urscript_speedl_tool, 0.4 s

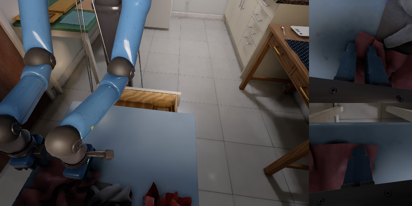R -366 586 214, 0 100 0, -6 0 100, 0. L -204 585 185, 0 100 0, -11 0 -99, 19. Base. Camera 727, 2 76 65, 100 -3 0

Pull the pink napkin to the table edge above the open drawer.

speedl(in_tool([-0.001, 0.004, -0.041, 0.00, 0.00, 0.00]), a=5) # right
rq_move(255) # right
speedl(in_tool([0.000, 0.000, -0.038, 0.00, 0.00, 0.00]), a=5) # left
rq_move(203) # left
set_base([0.000, 0.000, 0.000])
